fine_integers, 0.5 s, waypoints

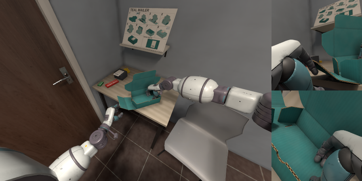R 789 58 802, 0 1 -100, 50 87 1, 37, tips 21 33 151, 29 92 154, 6 89 154. L 558 265 813, 78 -22 -58, -62 -43 -66, 21, tips 21 -29 153, 23 -86 154, 9 -55 93. Base. Head 18 44. Camera 198 24 1426, 69 22 -69, 30 -95 0
78864,5826,80186,8109,30348,221,3729,2110,3311,15115,2937,9240,15381,615,8920,15385,55769,26524,81337,-20901,14723,-12388,2068,2131,-2900,15321,2252,-8553,15419,879,-5462,9298,0,0,0,3061,7639

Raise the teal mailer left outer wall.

78585,5275,77380,8093,30414,-329,4562,2156,2594,15278,2948,9096,15442,531,9098,15434,59363,26280,84514,-17340,18755,-10813,2135,2164,-2855,15306,2252,-8753,15419,876,-5462,9308,-1,-2,2,3061,7639
